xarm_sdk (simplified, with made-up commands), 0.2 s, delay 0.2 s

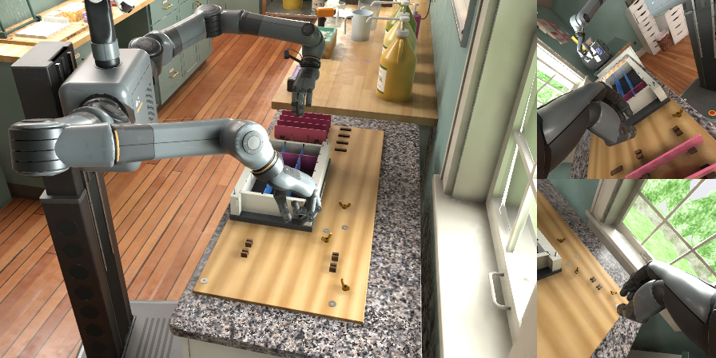R 520 -378 215, -1 0 -100, 100 10 -1, 14, tips 17 32 124, 25 62 124, 6 62 125, -13 40 67. L 553 266 148, -3 -12 -99, 22 97 -12, 18, tips 17 -29 123, 25 -64 125, 6 -63 125, -13 -40 67. Base. Camera 474 -1245 874, -1 84 -55, 100 2 0
right.set_servo_cartesian([520.0, -378.2, 214.8, -179.7, -0.2, 95.6])
right.set_gripper_position(124)
right.move_thumb(16.6, 31.6, 123.6)
right.move_index(24.9, 61.8, 124.4)
right.move_middle(5.6, 62.4, 124.8)
right.move_ring(-13.1, 40.5, 66.5)
left.set_servo_cartesian([552.7, 265.9, 148.1, -172.9, 0.1, 167.1])
left.set_gripper_position(155)
left.move_thumb(16.7, -29.5, 123.4)
left.move_index(25.0, -63.5, 124.6)
left.move_middle(5.6, -63.4, 124.5)
left.move_ring(-13.1, -40.3, 66.5)
base.move(0.0, 0.0, 0.0)

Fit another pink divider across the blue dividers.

right.set_servo_cartesian([520.3, -377.9, 214.8, -179.7, -0.2, 95.6])
right.set_gripper_position(130)
right.move_thumb(16.7, 31.4, 123.6)
right.move_index(24.6, 61.8, 124.4)
right.move_ring(-13.3, 40.6, 66.0)
left.set_servo_cartesian([559.9, 310.1, 94.9, -173.3, -0.5, 167.6])
left.set_gripper_position(159)
left.move_thumb(16.7, -29.6, 123.4)
left.move_index(25.3, -63.6, 124.6)
left.move_middle(5.6, -62.8, 124.4)
left.move_ring(-13.3, -40.2, 65.8)
base.move(-0.1, 0.0, 0.0)
